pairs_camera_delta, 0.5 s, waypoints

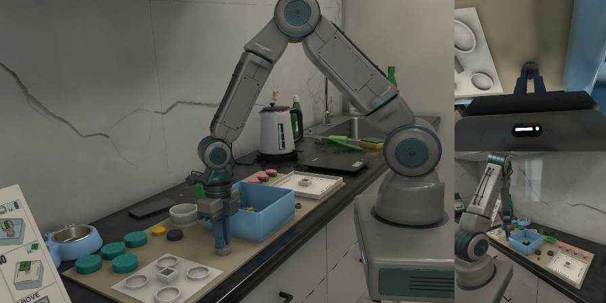R -12 218 1039, 8 97 25, 59 -24 77, 13. Base. Camera 506, -7 -97 -25

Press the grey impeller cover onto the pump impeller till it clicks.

position x=-3 y=-59 z=-12 rotation rx=-0.2 ry=+0.0 rz=+0.1 grip=-12 | base forward=+0 left=+0 turn_left=+0.0
